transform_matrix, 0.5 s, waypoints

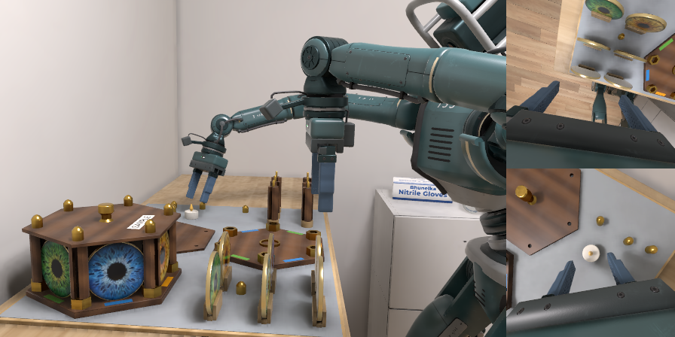R 665 -290 69, 30 27 -92, 66 -75 -1, 60. L 385 288 207, 0 0 -100, 0 -100 0, 110. Base. Camera 467 1045 373, 3 -99 -17, -100 -4 1
right matrix: 0.690 0.661 0.296 0.665 0.604 -0.751 0.268 -0.290 0.399 -0.006 -0.917 0.069; gripper: 0.060
left matrix: 1.000 0.000 0.000 0.385 0.000 -1.000 0.000 0.288 0.000 0.000 -1.000 0.207; gripper: 0.110
base: 0.000 0.000 0.000

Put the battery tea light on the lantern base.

right matrix: 0.685 0.661 0.307 0.679 0.605 -0.751 0.265 -0.279 0.405 0.004 -0.914 0.032
